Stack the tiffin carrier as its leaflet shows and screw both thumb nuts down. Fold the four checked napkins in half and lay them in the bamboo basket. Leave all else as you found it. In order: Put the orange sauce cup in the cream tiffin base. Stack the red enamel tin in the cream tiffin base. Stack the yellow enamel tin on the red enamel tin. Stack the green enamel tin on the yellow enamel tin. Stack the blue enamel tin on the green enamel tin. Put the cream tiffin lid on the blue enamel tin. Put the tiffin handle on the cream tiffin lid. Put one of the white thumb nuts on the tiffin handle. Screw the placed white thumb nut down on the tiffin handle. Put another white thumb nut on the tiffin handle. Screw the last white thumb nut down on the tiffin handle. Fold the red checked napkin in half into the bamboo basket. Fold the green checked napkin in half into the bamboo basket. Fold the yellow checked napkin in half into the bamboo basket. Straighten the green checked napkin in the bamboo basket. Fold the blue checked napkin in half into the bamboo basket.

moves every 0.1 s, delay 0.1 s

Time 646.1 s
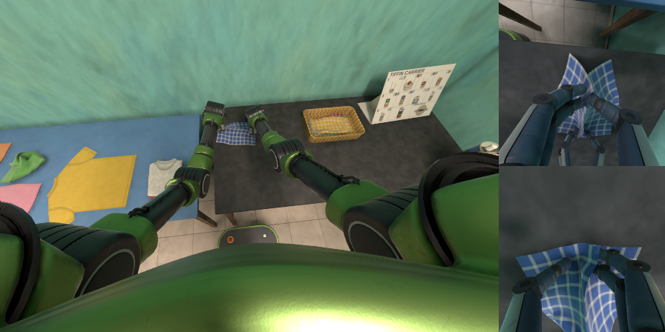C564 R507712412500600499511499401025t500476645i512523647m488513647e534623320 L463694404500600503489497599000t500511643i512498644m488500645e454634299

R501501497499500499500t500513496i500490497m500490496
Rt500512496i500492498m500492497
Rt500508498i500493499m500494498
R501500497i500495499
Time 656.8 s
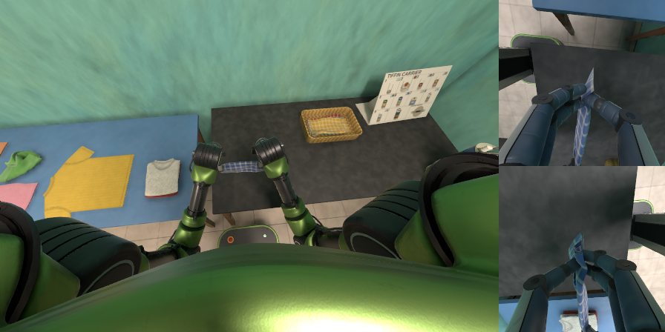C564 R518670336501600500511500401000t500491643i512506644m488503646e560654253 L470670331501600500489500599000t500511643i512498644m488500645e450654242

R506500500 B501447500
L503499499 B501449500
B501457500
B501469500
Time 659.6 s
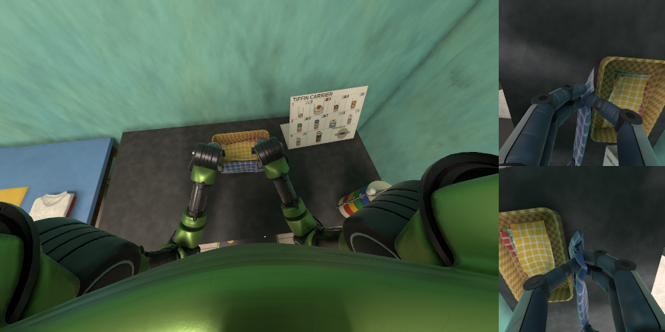C564 R515670336499600500511500401000t500491643i512506644m488503646e555654252 L468670331500600500489500599000t500511643i512498644m488500645e445654241

B502492500
hold
hold
hold
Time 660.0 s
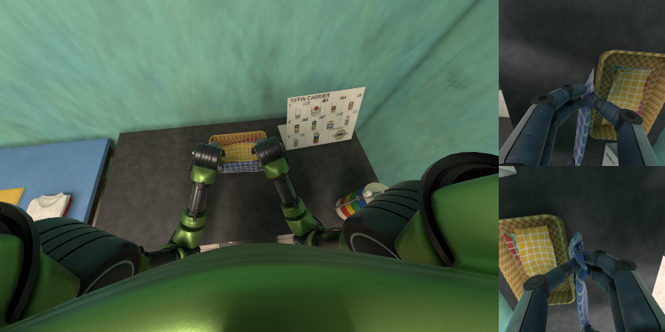C564 R516670336500600500511500401000t500491643i512506644m488503646e557654253 L469670331500600500489500599000t500511643i512498644m488500645e447654241

hold
hold
hold
hold
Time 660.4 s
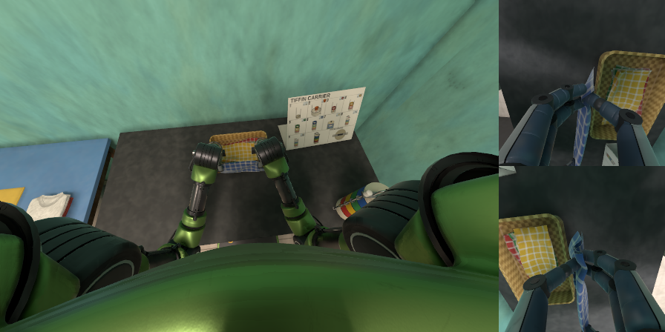C564 R516670336500600500511500401000t500491643i512506644m488503646e556654253 L469670331500600500489500599000t500511643i512498644m488500645e447654241

hold
hold
hold
hold
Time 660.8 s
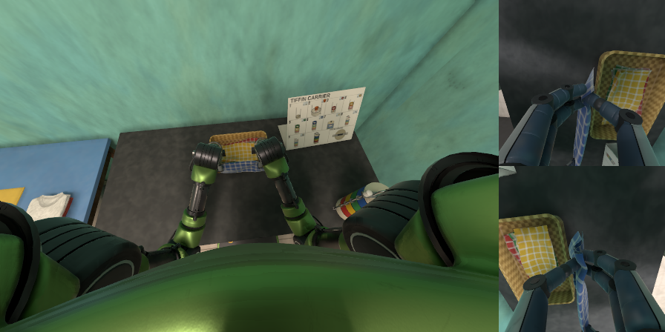C564 R516670336500600500511500401000t500491643i512506644m488503646e557654253 L469670331500600500489500599000t500511643i512498644m488500645e447654241

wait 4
R500501500 L500501501
R500503502 L500502503
R500505504 L500505505
R500507506 L500507507
R500510507 L499509509
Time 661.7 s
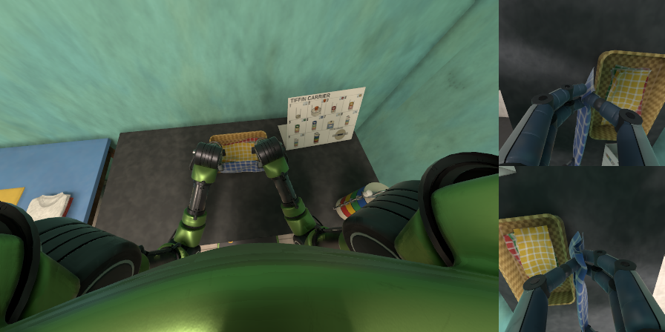C564 R516671337500600500511500401000t500491643i512506644m488503646e556654253 L469671332500600500489500599000t500511643i512498644m488500645e447654242

R500513509 L499511512
R499515511 L499513514
R499517513 L499515516
R499518514 L499516518
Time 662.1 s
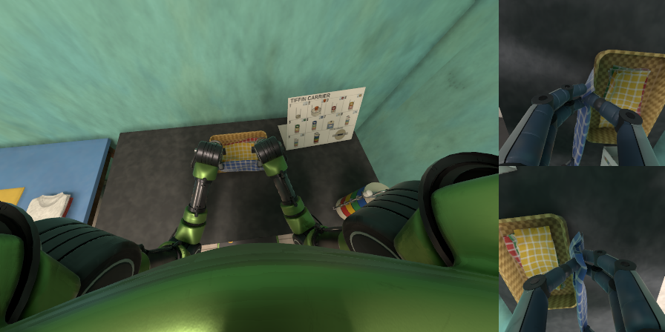C564 R516675341500600500511500401000t500491643i512506644m488503646e556654254 L468675336500600499489501599000t500511643i512498644m488500645e448654244

R499518514 L499516518
R499517515 L499516519
R499517516 L499515519501500500500
R499516517 L499515519
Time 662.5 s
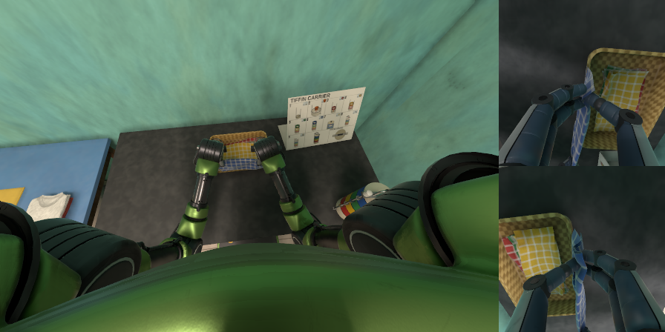C564 R516681346500600500511500401000t500491643i512506644m488503646e555654256 L468680343500600499489501599000t500511643i512498644m488500645e449654248

R499516517 L498515519
R499515518 L498515520
R498514518 L498515520
R498514518 L498515520
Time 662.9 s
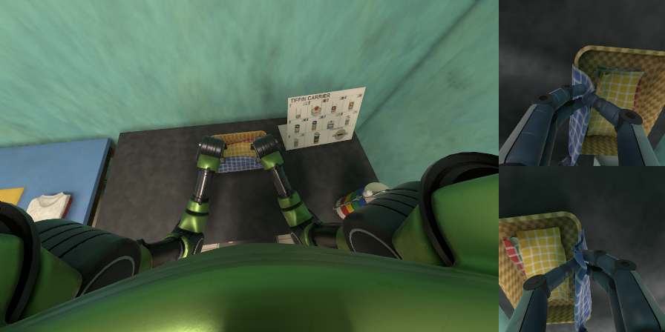C564 R515687352500600500511500401000t500491643i512506644m488503646e553654260 L467685349500600500489500599000t500511643i512498644m488500645e450654252

R498513519 L498515520
R498513519 L498515520
R498513519 L498514520
R498514519 L498514520
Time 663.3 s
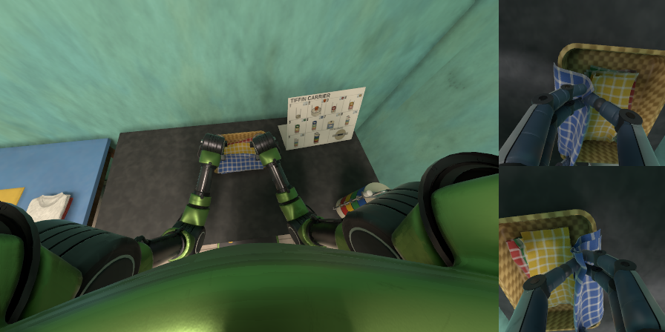C564 R514691358500600500511500401000t500491643i512506644m488503646e551654264 L467691356500600500489500599000t500511643i512498644m488500645e450653257

R499514519 L498514519
R499514519 L498514519
R498513519 L498515520
R498513519 L498514520
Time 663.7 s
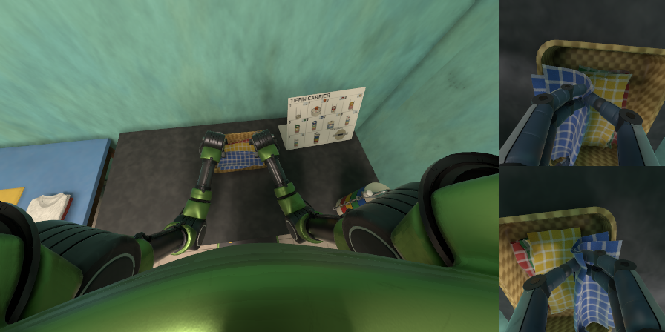C564 R514696364500600500511500401000t500491643i512506644m488503646e550653269 L466695363500600500489500599000t500511643i512498644m488500645e451652262

R498513519 L498514520
R499513519 L498513520
R499512520 L498513520
R498511520 L498512521
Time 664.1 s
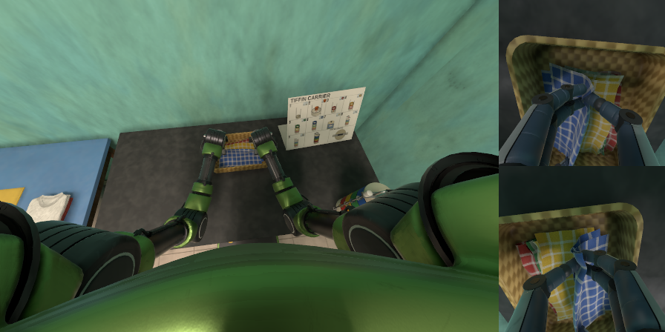C564 R513701371500600500511500401000t500491643i512506644m488503646e548651274 L465700370500600500489500599000t500511643i512498644m488500645e452650268

R498510520 L498512521
R498509519 L498510520
R498508517 L499509518
R499506515 L499507515
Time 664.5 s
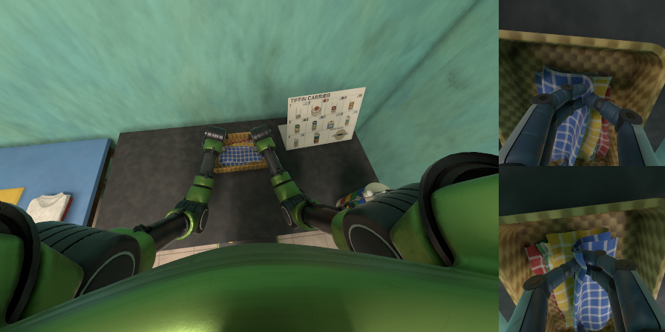C564 R513705378500600500511500401000t500491643i512506644m488503646e546650280 L465704377500600500489500599000t500511643i512498644m488500645e453648274

R499505512 L499506513
R499504509 L499504510
R499503506 L499503507
R500502503 L499501504
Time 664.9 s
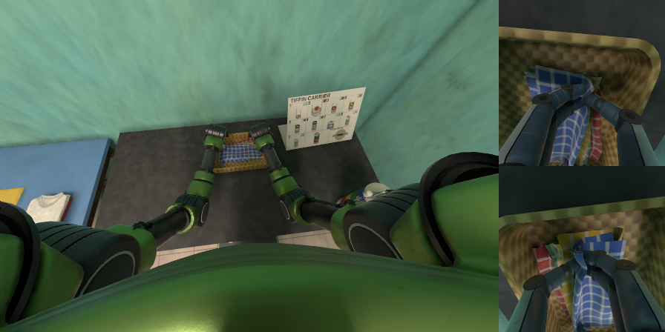C564 R512706382500600500511500401000t500491643i512506644m488503646e545648283 L464707381500600500489500599000t500511643i512498644m488500645e453646278

hold
R500499500
hold
hold
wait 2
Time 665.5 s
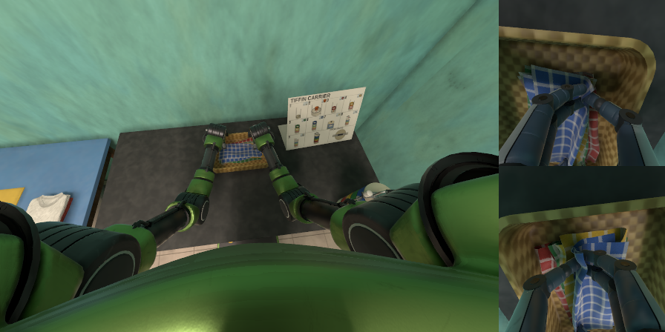C564 R512707383500600500511500401000t500491643i512506644m488503646e545648284 L464707382500600500489500599000t500511643i512498644m488500645e453646279

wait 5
Rt500506498i500499500m500492497 Lt500493498i500502499m500506497
Rt500499500i500504501m500501499 Lt500499500i500495501m500497500
Rt500492502i500510502m500511500 Lt500505501i500487502m500486501
Rt500490502i500512502m500515500 Lt500508502i500485502m500483501
Rt500491502i500509502m500514501 Lt500508502m500485501
Rm500508501
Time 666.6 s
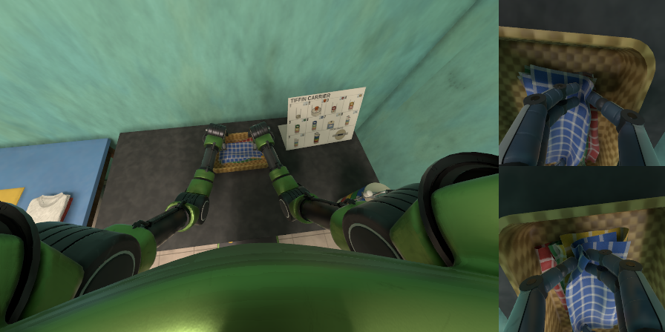C564 R512707383500600500511500401017t500482645i512516646m488515646e545648284 L464707382500600500489500599016t500518645i512485646m488485646e453646279

Lm500497500
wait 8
R500499500501500500500 L500499500501500500500
R500499501502500500500 L500499500502500500500
R500498503504500500500 L500499501504500500500
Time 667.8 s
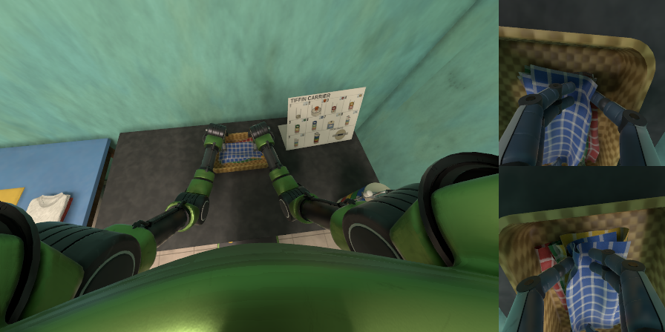C564 R512707383500600501511501401021t500481645i512518647m488518647e545648284 L464707382500600500489500599020t500519646i512482646m488482647e453646279

R500498504505500500500 L500498501505500501500
R499498505507500501500 L500498502507500501500
R499497506508500501500 L500497502508500501500
R499497507510500501500 L500497504510500501500
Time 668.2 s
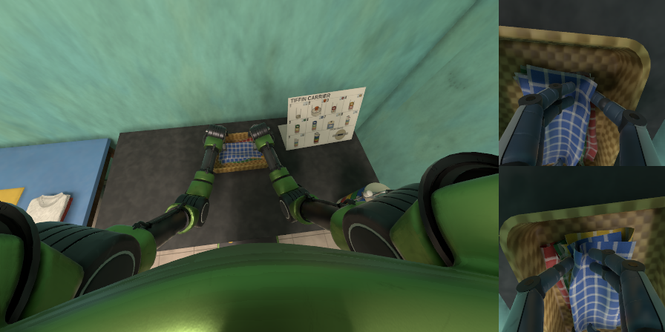C564 R512706385499600506511506401021t500481645i512518647m488518647e545649282 L464707383499600506489494599020t500519646i512482646m488482647e453647276

R499496509511500501500 L500497504511500501500
R499494510513500501500 L500496504513500501500
R499492510514500502500 L500492505514500501500
R499491509515500502500 L500489505515500502500
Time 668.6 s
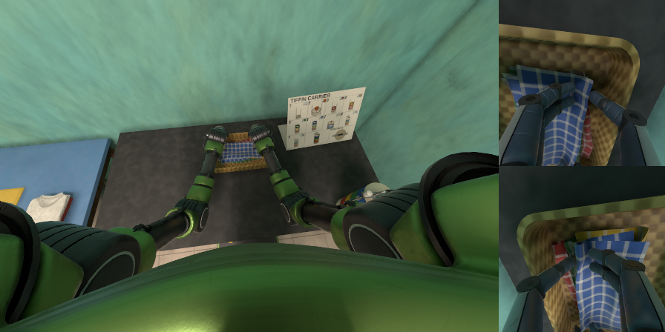C564 R511705388498598519511519402021t500481645i512518647m488518647e546650279 L464705385498598519489481598020t500519646i512482646m488482647e452649271

R500489508514500501500 L500487505514500502500
R500486506509500501500 L500485503509500501500
R500483503502500500500 L500482501502500500500
R500481500497500500500 L500480499497500499500
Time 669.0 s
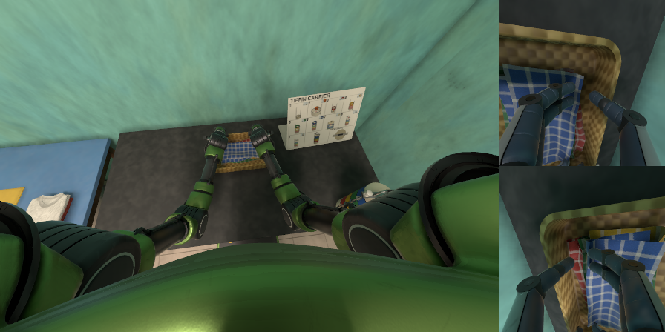C564 R511701391497595532510532406021t500481645i512518647m488518647e547651277 L464701387496595532490468594020t500519646i512482646m488482647e452650268

R500480498494500499500 L500480496494500499500
R500480494493500499500 L500480493493500499500
R501480491493500499500 L500481491493500500500
R501481490493500499500 L501482489493501500500
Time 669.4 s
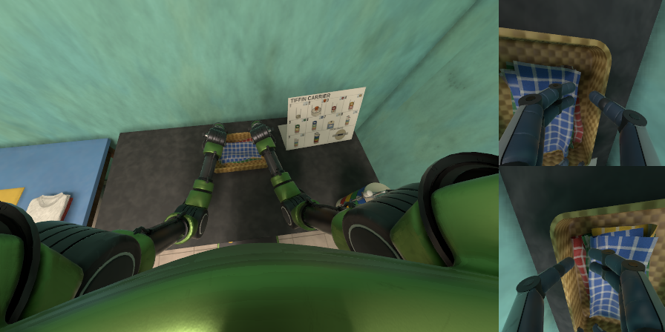C564 R511695390497597526510526404021t500481645i512518647m488518647e546650278 L464695386497597526489474596020t500519646i512482646m488482647e452650269

R501483489493500500500 L501484489493501500500
R501486490494500500500 L501486490494500499500
R501488491495500500500 L501488491494500499500
R501490493495500499500 L501490492495500499500
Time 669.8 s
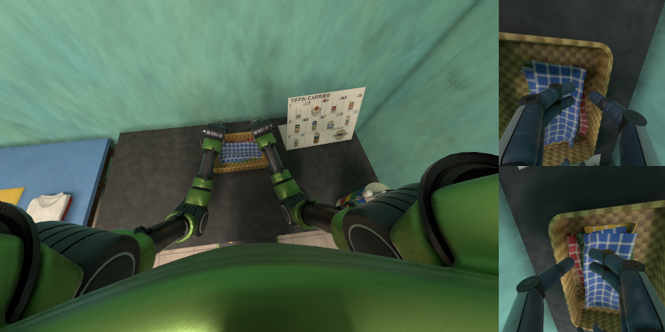C564 R512690387498598519510519402021t500481645i512518647m488518647e546650279 L464690383498598519490481598020t500519646i512482646m488482647e452649270

R500491494496500499500 L500491493496500500500
R500493495497500499500 L500493495497500500500
R500495495498500500500 L500494496
hold
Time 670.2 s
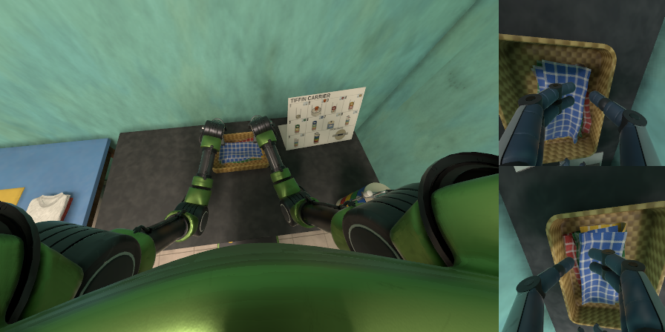C564 R512688385499599515511515402021t500481645i512518647m488518647e546650280 L464688381498599515490485598020t500519646i512482646m488482647e452649271

hold
hold
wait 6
R501497496499500500500t500493500i500508500m500508500 L501500498499499500500
R501494493t500484500i500516500m500516500 L501502496499497500500
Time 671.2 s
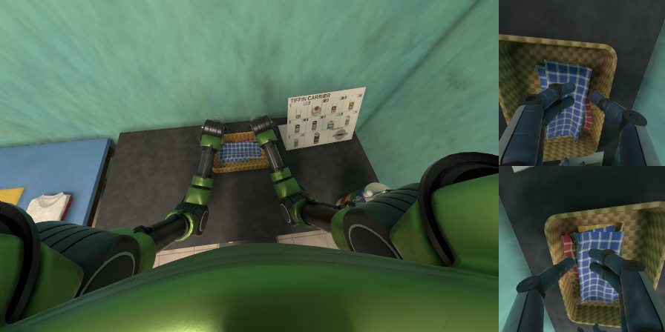C564 R512687385498599514511514402021t500480645i512518647m488518647e546650280 L464687380498599514490486598020t500519646i512482646m488482647e452649271

R501491489498500500500t500477500i500523500m500523500 L501503493499496500500
R501488485498500499500t500474500i500527500m500526500 L501505491498494499500
R502485481497501499500t500473500i500528500m500528500 L501506488498492499500
R503482476496501499500t500477500i500527499m500524499 L501508486497491499500
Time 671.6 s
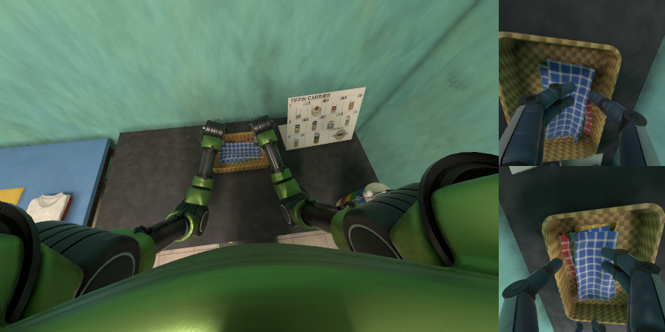C564 R512685381499599512510512401074t500454646i512544647m488544647e546650278 L465689378498599512485488598020t500519646i512482646m488482647e452649270

R504481471495501500500t500478500i500521500m500521500 L502510483497489499500
R506481466495500500500 L502511481496488499500
R509483460496500500500t500491500i500509500m500510500 L503513479495485499500
R511485455497500499500t500495499m500506499 L502514478495484499500
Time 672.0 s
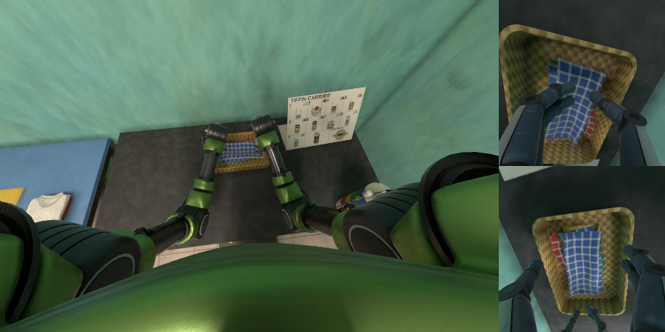C564 R514679372499600507510507401124t500429646i512570647m488569647e548652273 L465692373498600508472492596020t500519646i512482646m488482647e453650267

R513487451497500499500 L502517478495485499500
R514487450497500499500 L502520479496487499500
R513488452497500500500 L502521482497490499500
R512489456497500500500 L501520485498492499500
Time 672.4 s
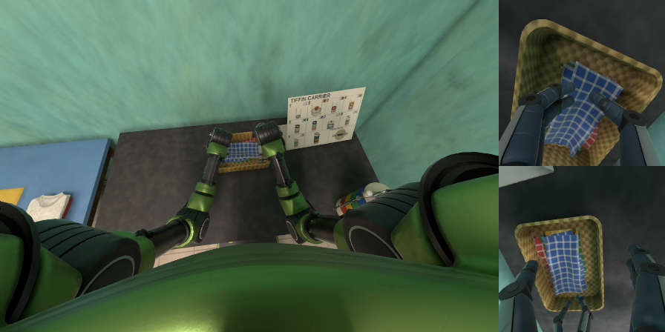C564 R518674357500600505510505401126t500425645i512574647m488574647e552654263 L466698366499600503457497590020t500519646i512482646m488482647e453651265

R511490461497500500500 L501519489498494499500
R510492465497500500500 L501518492
R508493470 L501516495
R507494475498500500500 L500513497
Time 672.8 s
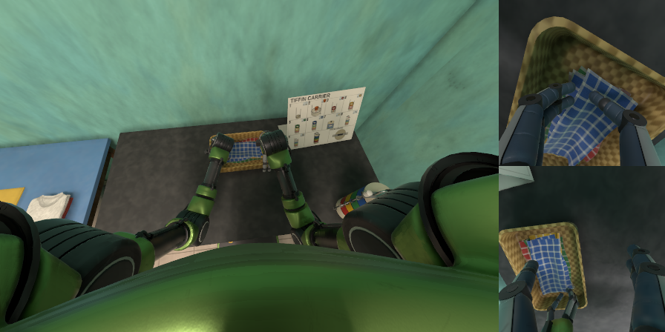C564 R522671344500600502510502400126t500425645i512574647m488574647e556654254 L466704363500600501451499587020t500519646i512482646m488482647e453651264

R505495480 L500510498
R504496485 L500507499
R502497491
hold
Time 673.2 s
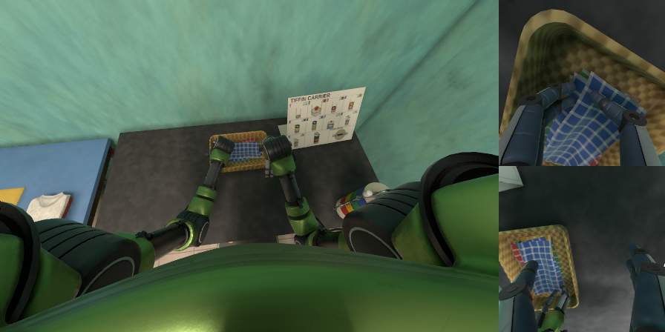C564 R523670338500600501510501400126t500425645i512574647m488574647e557654251 L466708363500600500451500587020t500519646i512482646m488482647e453651264

hold
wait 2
L500500499
L500501499
L500502499
